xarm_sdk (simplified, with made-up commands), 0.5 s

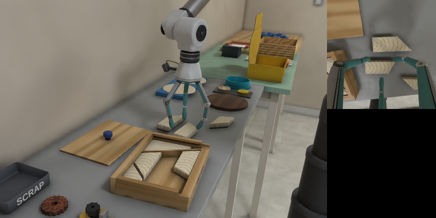R 428 -69 39, 0 0 -100, -58 -82 0, 80, tips 0 -47 200, 40 23 199, -40 23 199. Base. Camera 97 818 463, 39 -84 -37, -90 -43 4
arm.set_servo_cartesian([428.0, -69.4, 39.2, 179.9, 0.0, -35.3])
arm.set_gripper_position(389)
arm.move_thumb(0.0, -46.8, 199.5)
arm.move_index(40.3, 23.1, 199.3)
arm.move_middle(-39.7, 23.4, 199.1)
base.move(0.0, 0.0, 0.0)

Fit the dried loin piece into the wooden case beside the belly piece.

arm.set_servo_cartesian([428.3, -69.4, 18.5, 179.9, 0.0, -35.3])
arm.set_gripper_position(391)
arm.move_thumb(0.0, -46.5, 199.5)
arm.move_index(40.0, 23.7, 199.4)
arm.move_middle(-39.9, 23.6, 199.1)
base.move(0.0, -0.1, 0.0)
